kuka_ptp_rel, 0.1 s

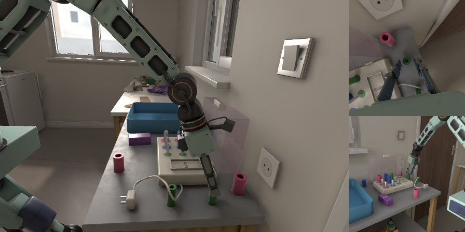R joints 0 40 -6 94 10 26 -7, 663 -38 72, 36 -1 -93, -7 -100 -1, 41. Torso joints 300. Base. Camera 504 -469 415, 9 94 -32, 100 -8 5

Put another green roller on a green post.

PTP_REL {A1 0.13, A2 0.25, A3 0.08, A4 -0.09, A5 0.03, A6 -0.18, A7 -0.10}
